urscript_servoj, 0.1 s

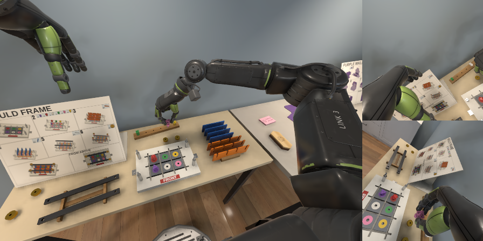R joints 107 42 -101 98 118 -55 -27, 480 -84 194, 0 -1 -100, 23 97 -1, 11, tips 15 32 124, 24 58 125, 6 59 125, -10 42 56, -22 41 51. L joints 125 36 -77 100 90 -102 64, 444 128 423, 0 0 -100, -100 0 0, 96, tips 15 12 123, 21 -106 124, 4 -106 125, -13 -107 122, -28 -104 102. Torso joints 349. Base. Camera 103 -24 544, 70 -22 -68, -29 -96 0
servoj([1.8622, 0.7246, -1.7686, 1.7024, 2.0541, -0.9520, -0.4741]) # right
rq_move(225) # right
set_thumb([0.015, 0.032, 0.124]) # right
set_index([0.024, 0.058, 0.125]) # right
set_middle([0.006, 0.059, 0.125]) # right
set_ring([-0.010, 0.042, 0.056]) # right
set_little([-0.022, 0.041, 0.051]) # right
servoj([2.1744, 0.6287, -1.3372, 1.7426, 1.5732, -1.7834, 1.1113]) # left
rq_move(0) # left
set_thumb([0.015, 0.012, 0.123]) # left
set_index([0.021, -0.106, 0.124]) # left
set_middle([0.004, -0.106, 0.125]) # left
set_ring([-0.013, -0.107, 0.122]) # left
set_little([-0.028, -0.104, 0.102]) # left
set_torso([0.349])
set_base([0.000, 0.000, 0.0000])

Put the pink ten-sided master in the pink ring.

servoj([1.8495, 0.7730, -1.7272, 1.7731, 2.1245, -1.0238, -0.6095]) # right
rq_move(255) # right
set_thumb([0.016, 0.042, 0.121]) # right
set_index([0.023, 0.053, 0.123]) # right
set_middle([0.006, 0.055, 0.123]) # right
set_little([-0.021, 0.041, 0.051]) # right
servoj([2.1748, 0.6289, -1.3369, 1.7447, 1.5733, -1.7835, 1.1129]) # left
set_base([0.000, 0.000, -0.0002])
